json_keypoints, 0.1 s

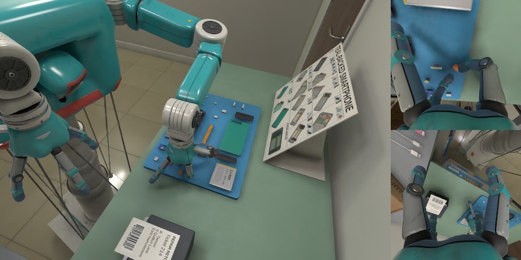R 356 -150 223, 0 0 -100, 0 100 0, 126, tips 0 -73 123, 72 0 123, 0 72 123, -72 0 123. L 453 101 27, 2 3 -100, 91 -42 0, 16, tips 0 15 112, 96 0 108, 0 -15 111, -93 0 111. Camera 692 -221 592, -38 60 -70, 81 59 6
{"right": {"points": [356.2, -149.8, 343.3, 355.9, -222.9, 223.4, 356.1, -76.8, 223.3], "thumb": [0.0, -72.6, 123.2], "index": [72.4, 0.0, 123.3], "middle": [0.0, 72.4, 123.3], "ring": [-72.4, 0.0, 123.3]}, "left": {"points": [450.5, 97.1, 147.0, 468.9, 93.2, 27.1, 436.1, 108.2, 27.0], "thumb": [0.0, 14.6, 111.5], "index": [96.2, 0.0, 108.4], "middle": [0.0, -15.0, 111.3], "ring": [-93.5, 0.0, 111.0]}}

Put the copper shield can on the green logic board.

{"right": {"points": [356.0, -149.8, 343.3, 355.6, -222.9, 223.3, 355.9, -76.8, 223.3]}, "left": {"points": [451.1, 96.4, 138.5, 470.2, 92.3, 18.8, 437.4, 107.2, 18.4], "index": [96.0, 0.0, 109.2], "middle": [0.0, -14.8, 111.4], "ring": [-96.3, 0.0, 108.3]}}
